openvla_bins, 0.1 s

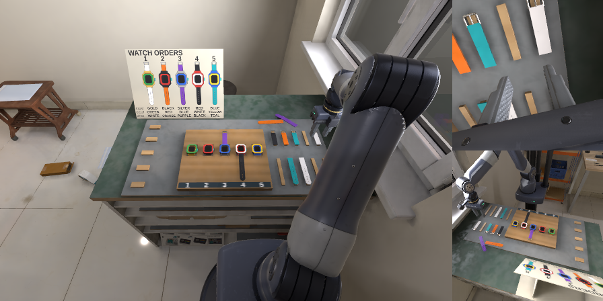R 364 -68 779, -1 62 79, 100 -3 4, 41. Base. Head 0 52. Camera 1522, 0 -62 -79

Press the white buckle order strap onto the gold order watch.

128 128 128 128 128 128 95 128 128 128 128 128
